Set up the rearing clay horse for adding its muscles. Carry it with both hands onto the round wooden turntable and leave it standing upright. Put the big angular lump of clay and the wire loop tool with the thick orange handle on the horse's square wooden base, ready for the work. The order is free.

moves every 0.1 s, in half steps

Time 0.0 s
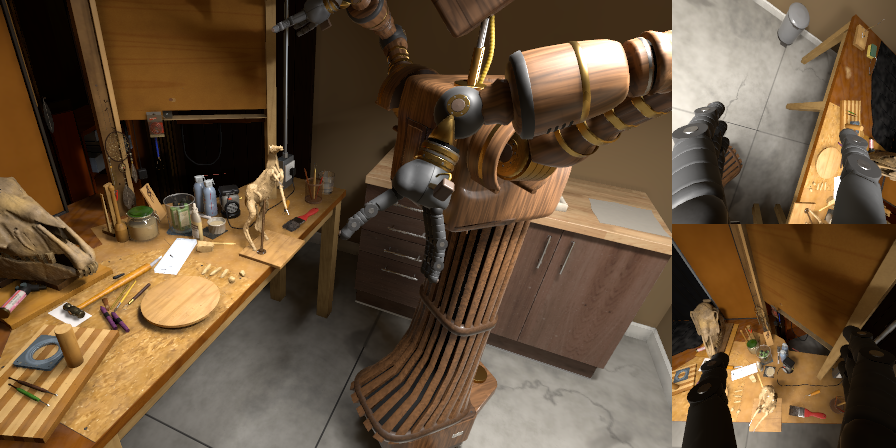C531 R466530595418550529533499594126t500425645i523574647m500574647r477574647e555537644 L531590381463587466407465511126t500576645i523426647m500426647r477426647e633511389

hold
R500506500e500506500 L500506500
R500520500e500520500 L500520500e500520500
R500534500e500536500 L500534500e500536500
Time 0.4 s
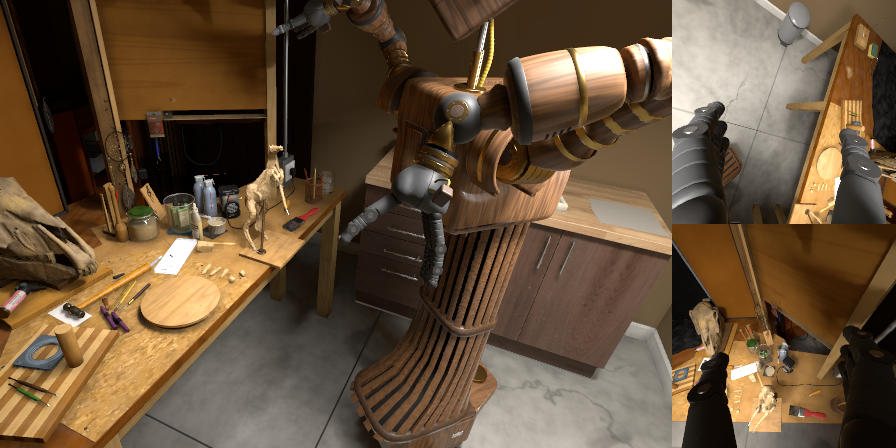C531 R466533595418550529533499594126t500425645i523574647m500574647r477574647e555539644 L531593381463587466407465511126t500576645i523426647m500426647r477426647e632513389

R500540500e498544501 L500540500e502542499
R500538500e504538498 L500538500e501540502
R501526502e506524498 L500524500e502526504
L502508499
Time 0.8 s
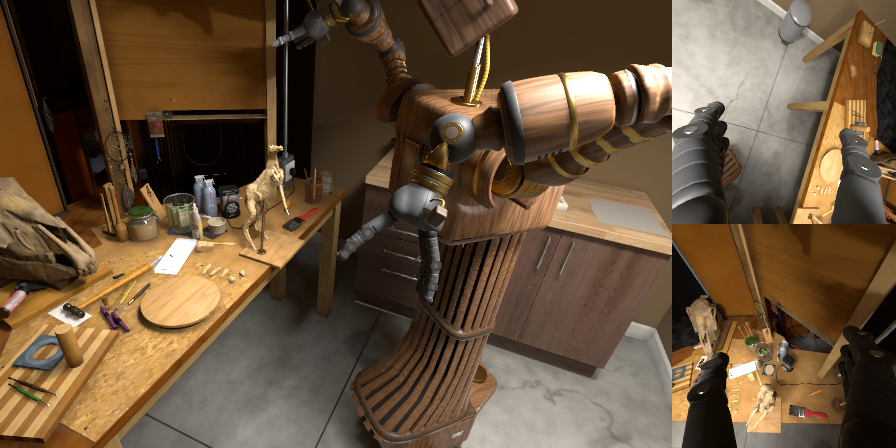C531 R466540595418550529533499594126t500425645i523574647m500574647r477574647e555547644 L531600381463587466407465512126t500576645i523426647m500426647r477426647e633521389

L503500501
hold
hold
R499500498
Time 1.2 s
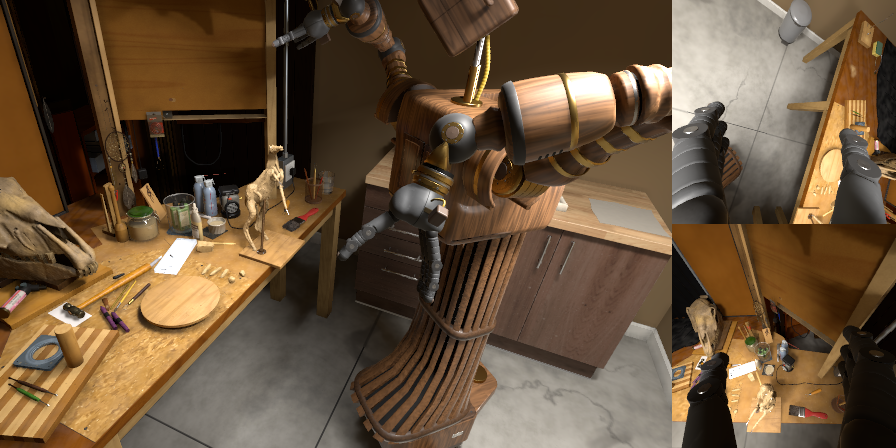C531 R466540595418550529533499594126t500425645i523574647m500574647r477574647e555547644 L531600381463587466407465511126t500576645i523426647m500426647r477426647e633521389

R500506500498502496500t500506500i500494500m500494500r500494500
R500520504493508490500t500512500i500488500m500488500r500488500
R495538509490516482500i500489500m500489500r500489500
R490556511484524472500t500509499i500496499m500496499r500496499
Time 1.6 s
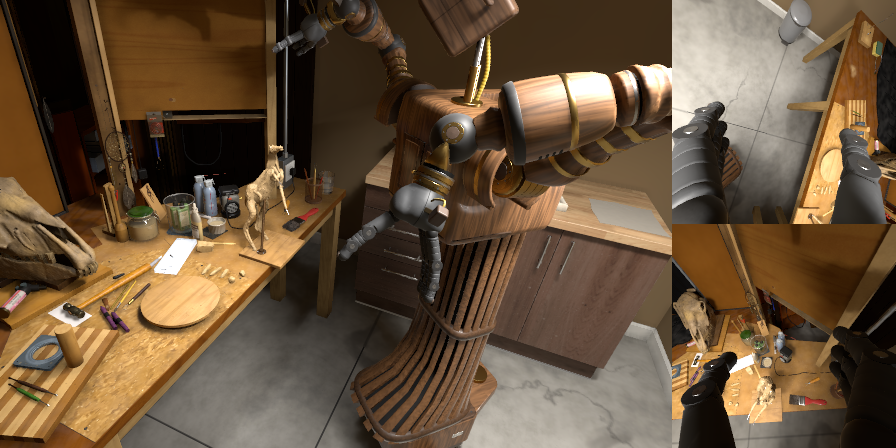C531 R466546596427559533541500591109t500436645i523562647m500562647r477562647e555544642 L532600381463587466407465511126t500576645i523426647m500426647r477426647e633521389

R488568512480532465500t500503501i500499500m500499500r500499500
R487574515477538462500t500496500i500499500m500499500r500499500
R487578515476542460500t500500499i500497500m500497500r500497500
R489578514476546460500t500503499
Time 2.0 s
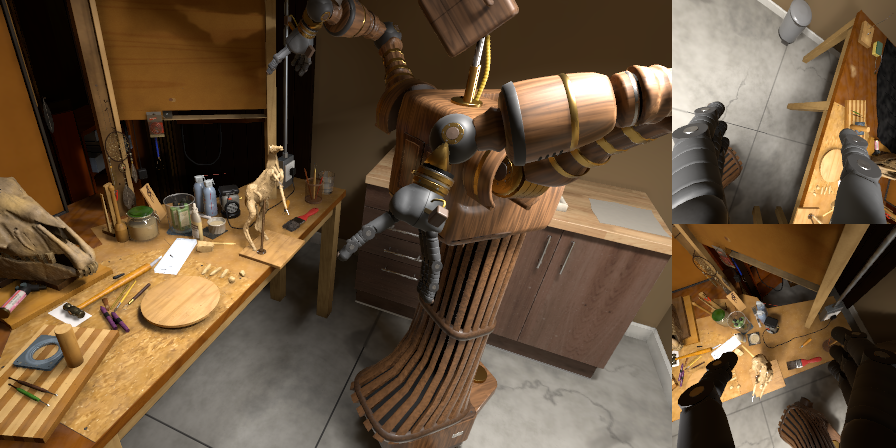C531 R463563599458583538566499575107t500436645i523560647m500560647r477560647e549535637 L531600381463587466407465511126t500576645i523426647m500426647r477426647e633521389

R490576513477548462500t500506500i500498500m500498500r500498500
R491574510480548463500t500517502i500491501m500491501r500491501
R493574509480548465500t500500501i500499500m500499500r500499500
R496574506482548464500t500507500i500496500m500496500r500496500
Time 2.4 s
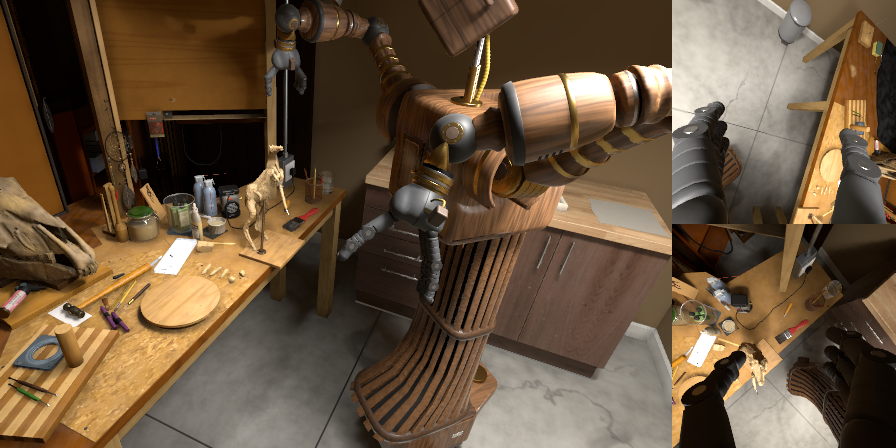C531 R462580601497595532588487547094t500444647i523556647m500556647r477556647e536532632 L531600381463587466407465512126t500576645i523426647m500426647r477426647e633521389

R499576503482548464500t500494498i500504499m500504499r500504499
R503576501484550463500
R505578502486550463500
R509578500486548463500
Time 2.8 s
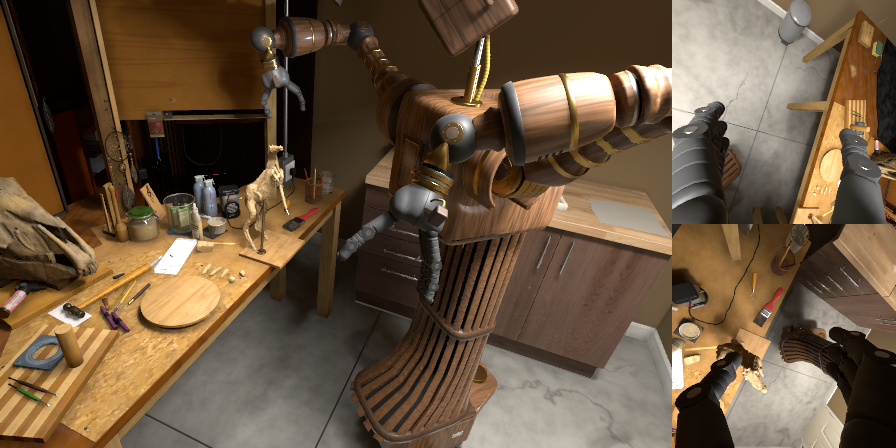C531 R464597601533593515592465515101t500440645i523559646m500559646r477559646e524536629 L531600381463587466407465512126t500576645i523426647m500426647r477426647e633521389

R515578495486548463500t500499500
R519576494485548461500
R523576492484546459500
R528574488482544460500
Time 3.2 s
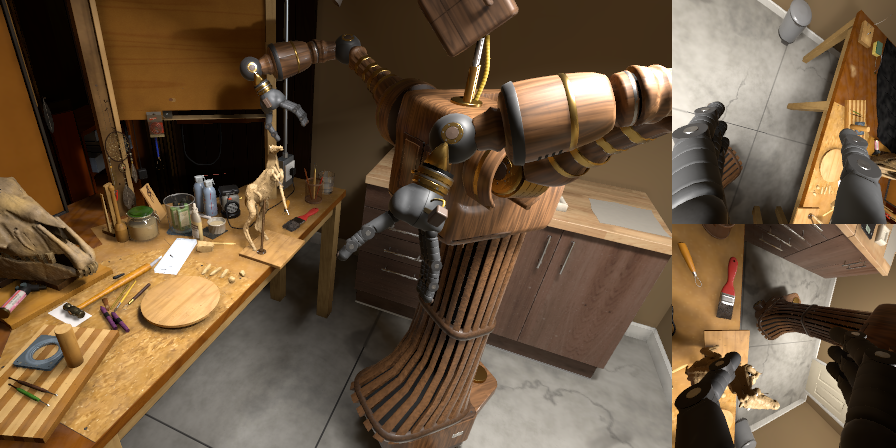C531 R469614599561578488578438489102t500439645i523559646m500559646r477559646e514546629 L531600381463587466407465512126t500576645i523426647m500426647r477426647e633521389

R533570486482544458500
R538566481479542457500
R541562480475540458500
R542554477474538459500
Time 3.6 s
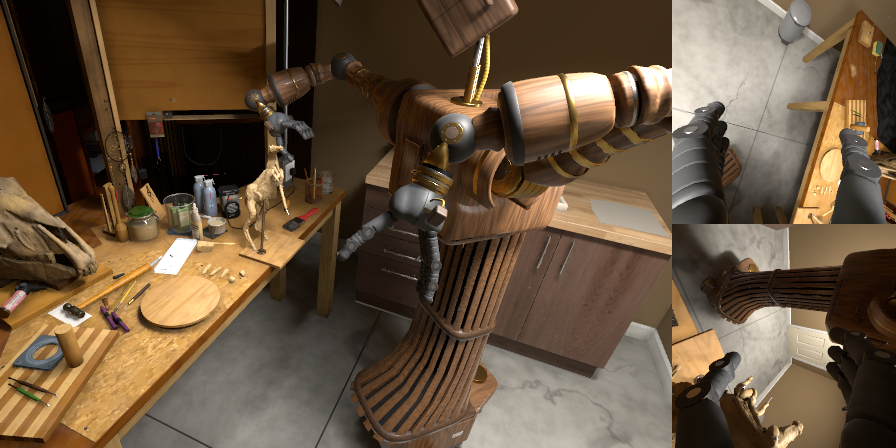C531 R478628594573551455548414481102t500439645i523559646m500559646r477559646e512562633 L531600381463587466407465512126t500576645i523426647m500426647r477426647e633521388

R543548473471536458500 L500500500
R540542467467536460500 L500500500
R538534466464536461500
R538524466463536464500
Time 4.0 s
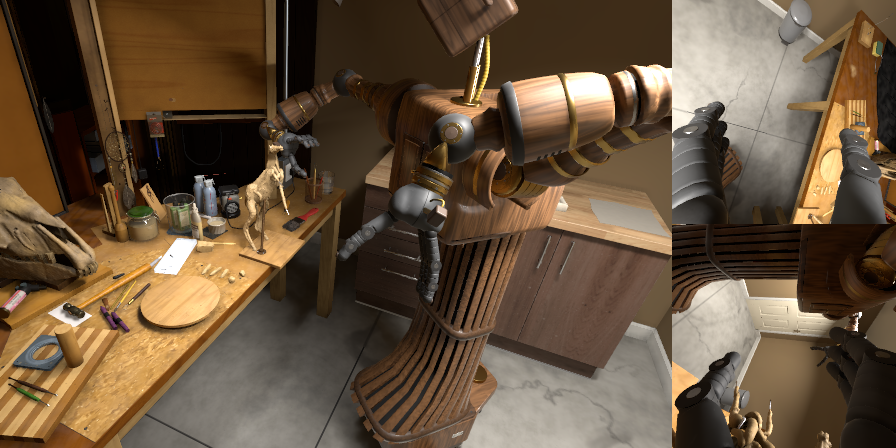C531 R486635586567514427516401496102t500439645i523559646m500559646r477559646e516576638 L531600381464587466407465511126t500576645i523426647m500426647r477426647e633521389

R536518467461536465500e551576526
R530512468460538467500e543558518
R522508471460540469500e548556516 L500498500
R514504472461542471500
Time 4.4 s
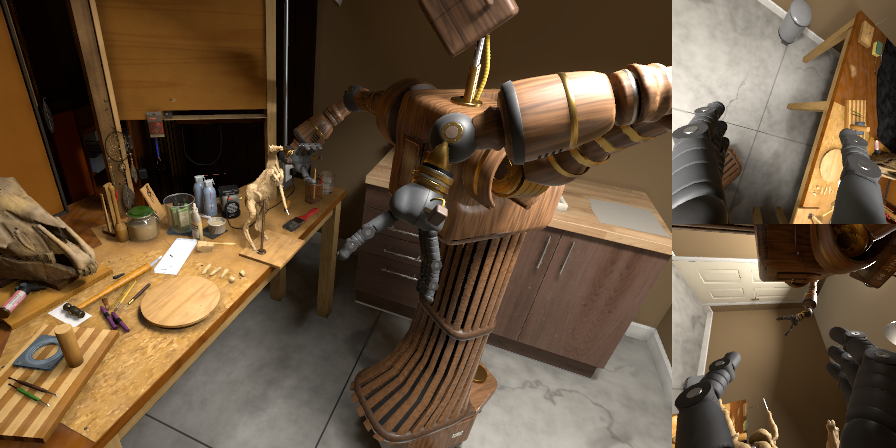C531 R491637579542475413495403525102t500439645i523559646m500559646r477559646e526591643 L531600381464587466407465511126t500576645i523426647m500426647r477426647e632521389

R506504478463542470500
R498506486465544469500
R492510491469546468500
R485516496471546464500
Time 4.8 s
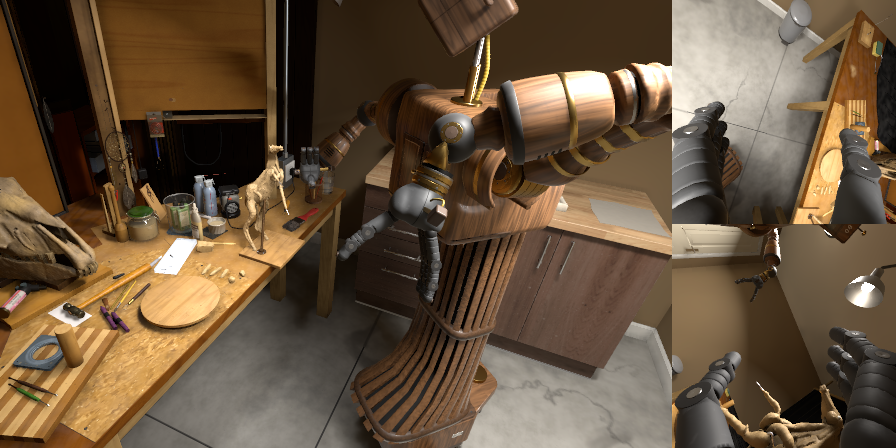C531 R489638576503447415486416552102t500439645i523559646m500559646r477559646e541605645 L531600381464587466407465511126t500576645i523426647m500426647r477426647e632520389

R476524504475544463500
R468534512480542459500
R461544515479540452500
R453554518478534449500
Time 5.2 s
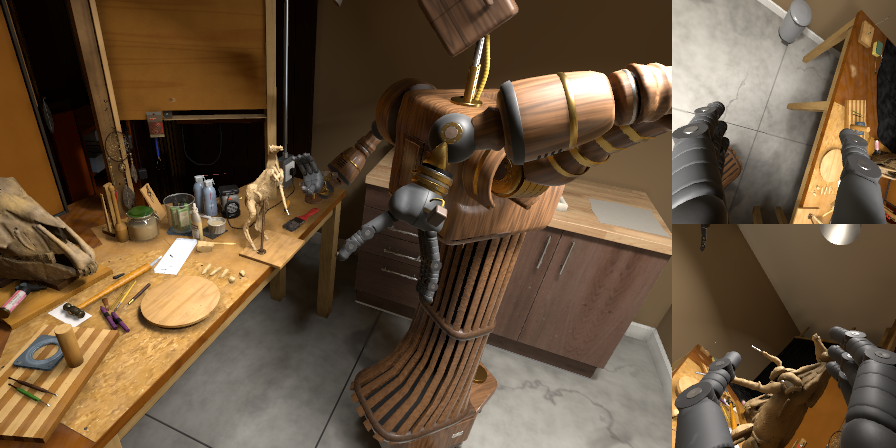C531 R480646579459440431479433571102t500439645i523559646m500559646r477559646e557617642 L531600381464587466407465511126t500576645i523426647m500426647r477426647e632520389

R447558519475526448500
R438556514470516450500
R433546505465508454500
R432530495464502463500
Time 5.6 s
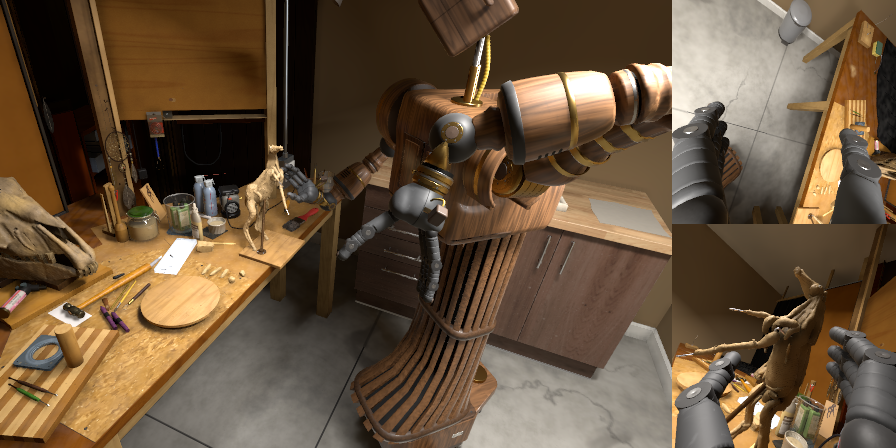C531 R468656582435445448469457585102t500439645i523559646m500559646r477559646e566632634 L531600381463587466407465511126t500576645i523426647m500426647r477426647e632521389

R443516490468498472500
R458508490477496482500
R473502492486496489500
R488500497493498494500
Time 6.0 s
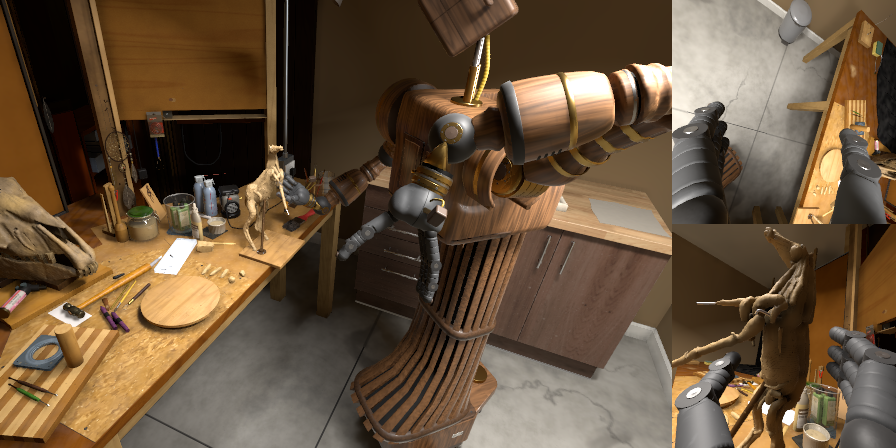C531 R458659580427446457461480590102t500439645i523559646m500559646r477559646e566639628 L531600381463587466407465511126t500576645i523426647m500426647r477426647e632521389

hold
hold
hold
R488490492500500504500t500501500i500499500m500499500r500499500 L496508491509496496500t500493500i500507500m500507500r500507500
R473482483497500508500 L490518478518490492500t500488500i500512500m500512500r500512500
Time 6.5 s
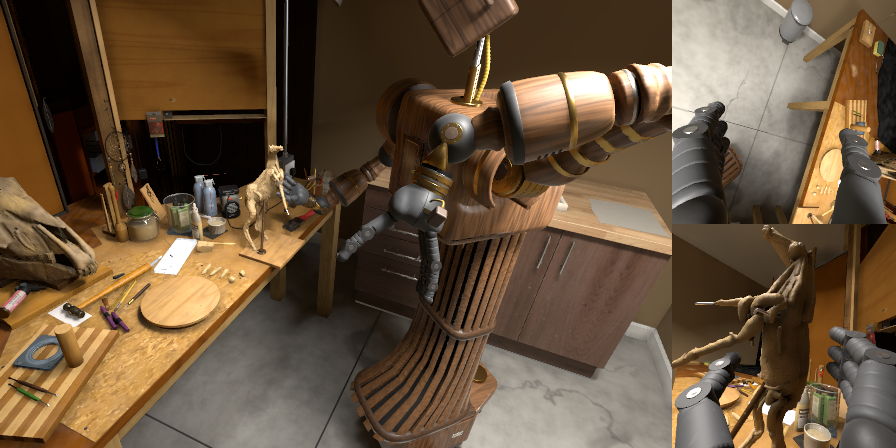C531 R457658579428445457462480590102t500439645i523559646m500559646r477559646e565640627 L531601380465588468406466510126t500574645i523428647m500428647r477428647e631521388

R461476475496498511500 L485530465528486490500t500489500i500511500m500511500r500511500
R458474473496498511500 L481536456536482489500t500491500i500511500m500511500r500511500
R463472475496498511500 L483542451546478491500t500493500i500511500m500511500r500511500
R470472480496498511500t500504500i500495500m500495500r500495500 L485542450550476494500t500494500i500511500m500511500r500511500
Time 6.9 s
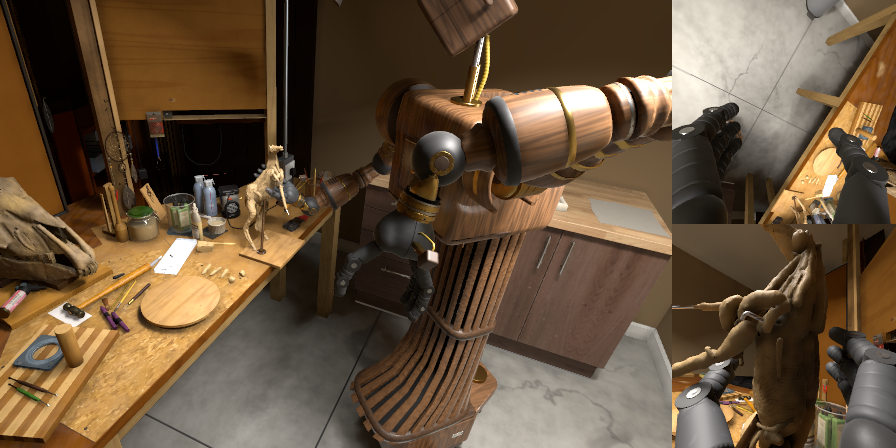C531 R449653574433438458462480590101t500440645i523558646m500558646r477558646e559646621 L527608372475596489404474488101t500562646i523443647m500443647r477443647e624525382

R478474484497498508500t500505500i500494500m500494500r500494500 L489542455552478499500t500494500i500511500m500511500r500511500
R482480488498498505500i500494500m500494500r500494500 L491542458554480503500t500493500i500511500m500511500r500511500
R491488493t500503500i500494500m500494500r500494500 L493544464554480509500t500492499i500511500m500511500r500511500
Rt500502500i500494500m500494500r500494500 L495544469552482514500t500491499i500511500m500511500r500511500
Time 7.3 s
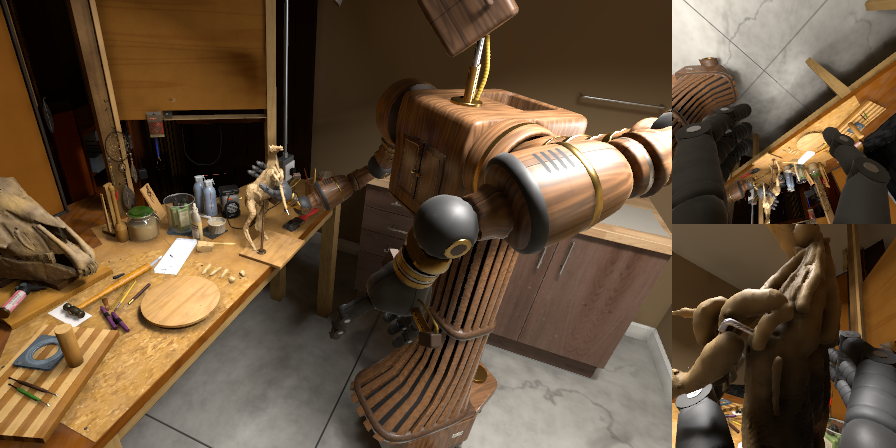C531 R445648571437435459462480590090t500444645i523551646m500551646r477551646e555649618 L525618364472593524408482464080t500555646i523456647m500456647r477456647e620539373

Rt500503500i500494500m500494500r500494500 L500544474550482520500t500490500i500512500m500512500r500512500
Rt500504500i500494500m500494500r500494500 L501546478549482522500t500490500i500505500m500505500r500505500
R501500502t500505500i500494500m500494500r500494500 L503548481547480528500t500490500i500505500m500505500r500505500
Rt500505500i500494500m500494500r500494500 L502550484544478531500t500490500i500504500m500504500r500504500
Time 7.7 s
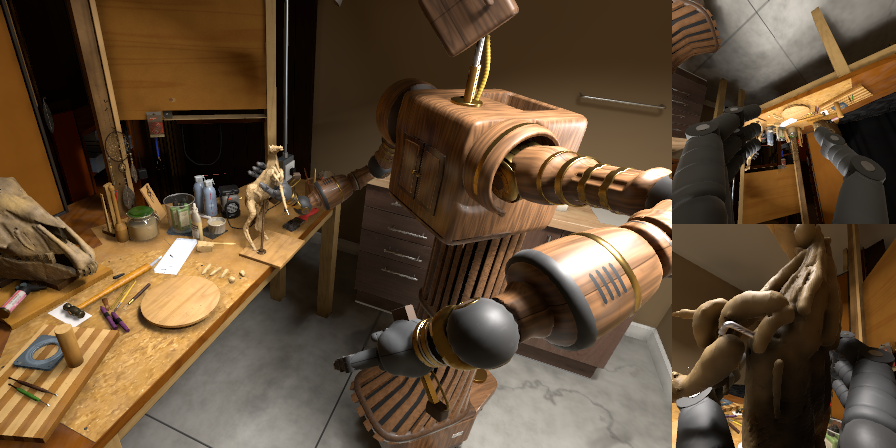C531 R445648571436435459462480590081t500447645i523545646m500545646r477545646e555649619 L525626360455575548416484448062t500545645i523465647m500465647r477465647e625559366

Rt500505500i500495500m500495500r500495500 L502552488542476532500t500489500
Rt500505500i500495500m500495500r500495500 L506552493540476531500t500494499i500505499m500505499r500505499
Rt500505500i500495500m500495500r500495500 L506550498532476530500t500497500i500501500m500501500r500501500e543602510
R501500502t500505500i500495500m500495500r500495500 L501546502526476526500t500495499i500502499m500502499r500502499e538586512
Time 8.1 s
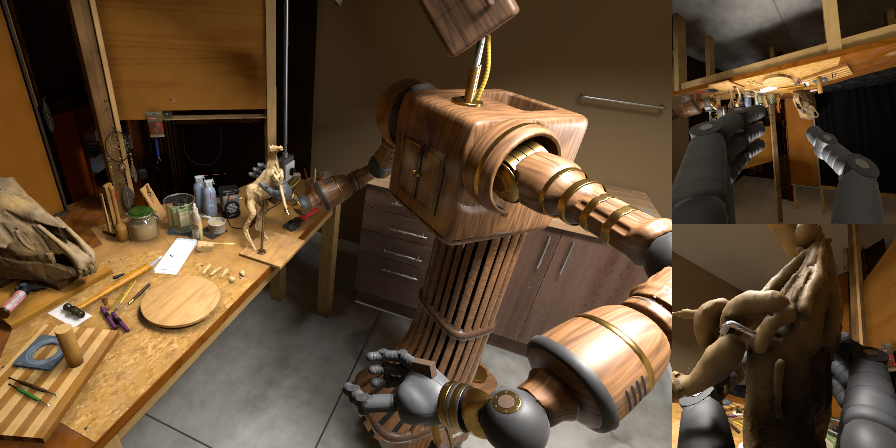C531 R445648571437435458462480590068t500452645i523538646m500538646r477538646e555649619 L525639357429542556433485427047t500535645i523470647m500470647r477470647e634581365

R498500501t500505500i500495500m500495500r500495500 L494542507524474525500t500497500i500499500m500499500r500499500e531578515
Rt500505500i500495500m500495500r500495500 L495550509526468524500e536580522
Rt500505500i500495500m500495500r500495500 L496560515530462524500e544600536
Rt500505500i500495500m500495500r500495500 L495562524532456523500
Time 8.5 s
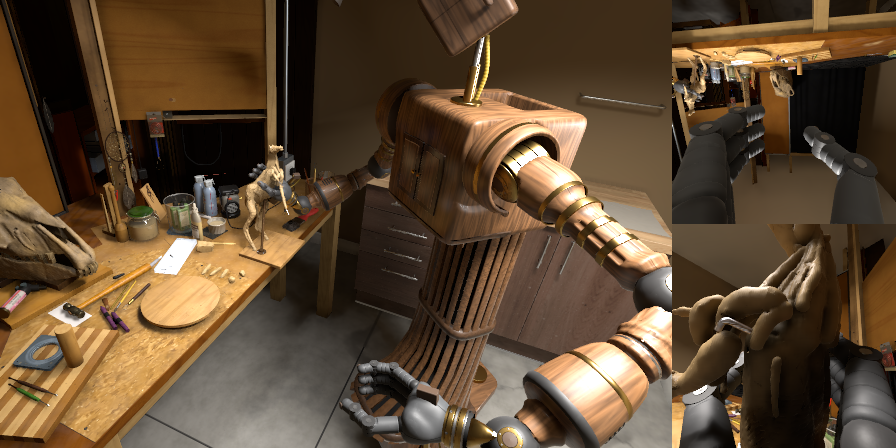C531 R444648571436435459462480590058t500458645i523533646m500533646r477533646e555649618 L524649359411516543455491411045t500533645i523470646m500470646r477470646e642600371

Rt500505500i500496500m500496500r500496500 L494562531530454520500
Rt500505500i500496500m500496500r500496500 L486560539531452511500
Rt500505500i500496500m500496500r500496500 L479558548533452505500
Rt500505500i500496500m500496500r500496500 L473554559536456497500
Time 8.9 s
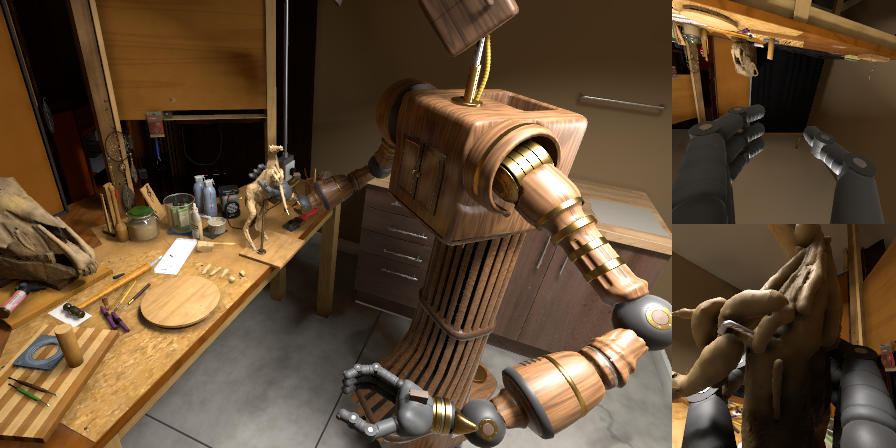C531 R445648571436435459462480590048t500463645i523528646m500528646r477528646e555649619 L520662367401500511489511401045t500532645i523470646m500470646r477470646e651623385

Rt500505500i500496500m500496500r500496500 L469550568539460490500
Rt500505500i500501500m500496500r500496500 L464548579541466480500
Rt500505500m500499500r500496500 L465544581540474476500
Rt500505500m500501500r500496500 L475530559530486483500
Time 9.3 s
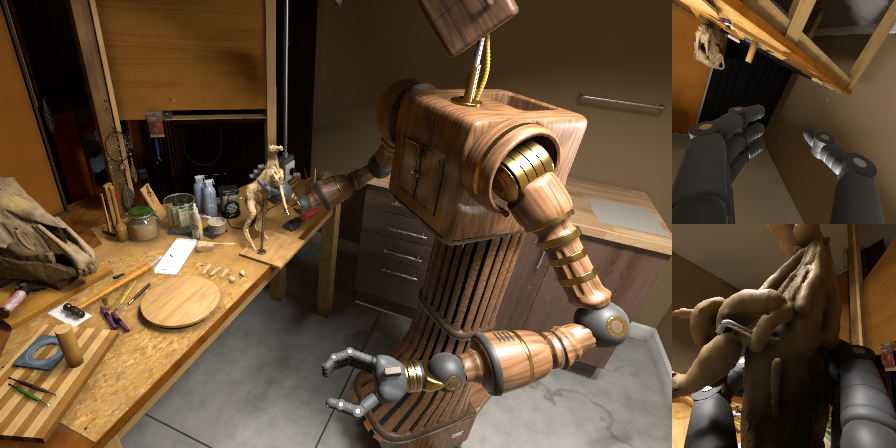C531 R444648571436435459462480590040t500467645i523527646m500525646r477524646e555649619 L514672380401510488515537408045t500532645i523470646m500470646r477470646e652646408

Rt500505500r500501500 L485518537519496488500
Rt500505500 L491514526513502490500
Rt500505500 L492510523512504493500
Rt500505500 L491508524510502493500
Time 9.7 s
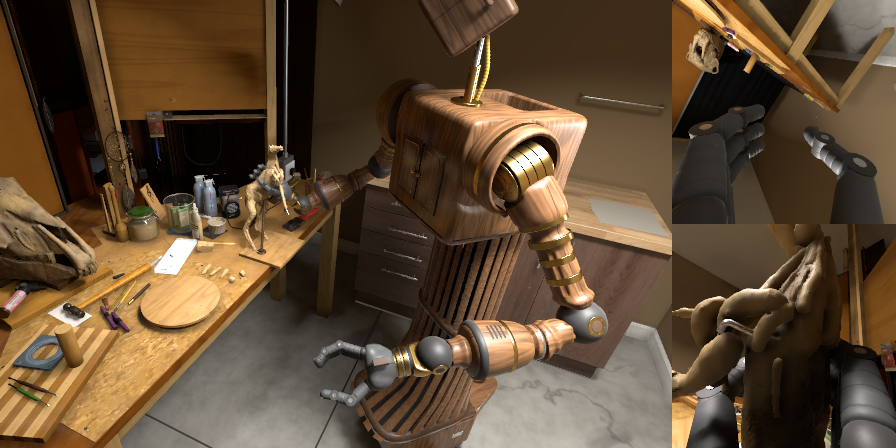C531 R445648571436435458462480590035t500473645i523528646m500526646r477525646e555649619 L510677389403521486522549415045t500532645i523470646m500470646r477470646e649651415

Rt500505500 L490510526510500493500
Rt500505500 L491510526512500493500
Rt500505500 L491512526514500492500
Rt500505500 L479526548524506485500
